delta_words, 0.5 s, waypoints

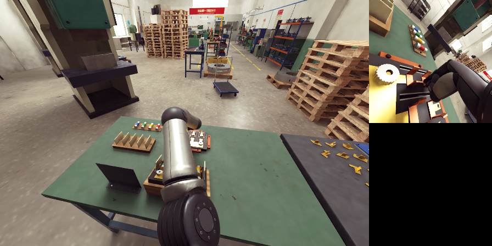R -46 577 647, -22 96 16, -61 -26 74, 0, tips 18 37 67, 15 40 104, 5 36 62, -8 34 56. Base. Head -80 38. Camera 1458, 0 61 79, 100 0 0

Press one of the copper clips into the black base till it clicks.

R right 1 down 4 near 1 tipnear 1 tipright 1t500500500i500504501m500500500r500500500 B500500500
